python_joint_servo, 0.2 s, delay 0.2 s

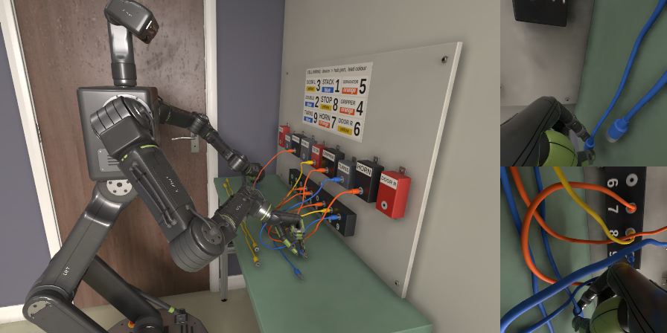R joints 33 35 -65 105 -15 -85 33, 502 -226 22, 26 -66 -71, 96 28 9, 2, tips 13 34 125, 16 58 126, 7 45 64, -10 42 56, -22 41 51. L joints 67 49 -104 97 8 -80 63, 523 375 25, 7 71 -70, -100 1 -9, 2, tips 14 -35 124, 17 -59 126, 6 -45 63, -10 -42 56, -22 -42 51. Torso joints 446. Base. Camera 176 -890 497, 23 93 -29, 97 -24 2
right.servo_j([0.570, 0.608, -1.129, 1.839, -0.269, -1.481, 0.584])
right.gripper.move(0.002)
right.move_thumb(0.013, 0.034, 0.125)
right.move_index(0.016, 0.058, 0.126)
right.move_middle(0.007, 0.045, 0.064)
right.move_ring(-0.010, 0.042, 0.056)
right.move_little(-0.022, 0.041, 0.051)
left.servo_j([1.167, 0.858, -1.823, 1.694, 0.140, -1.401, 1.103])
left.gripper.move(0.002)
left.move_thumb(0.014, -0.035, 0.124)
left.move_index(0.017, -0.059, 0.126)
left.move_middle(0.006, -0.045, 0.063)
left.move_ring(-0.010, -0.042, 0.056)
left.move_little(-0.022, -0.042, 0.051)
torso.move(0.446)
base.move(0.000, 0.000, 0.000)

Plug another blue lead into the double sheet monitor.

right.servo_j([0.553, 0.657, -1.145, 2.058, -0.271, -1.651, 0.565])
right.gripper.move(0.000)
right.move_thumb(0.016, 0.042, 0.122)
right.move_index(0.018, 0.049, 0.123)
right.move_middle(0.007, 0.044, 0.065)
right.move_ring(-0.010, 0.042, 0.058)
right.move_little(-0.021, 0.042, 0.052)
left.servo_j([1.189, 0.998, -1.824, 2.036, 0.119, -1.607, 1.100])
left.gripper.move(0.000)
left.move_thumb(0.016, -0.043, 0.122)
left.move_index(0.017, -0.049, 0.123)
left.move_middle(0.006, -0.044, 0.065)
left.move_ring(-0.010, -0.042, 0.057)
left.move_little(-0.021, -0.041, 0.052)
torso.move(0.445)
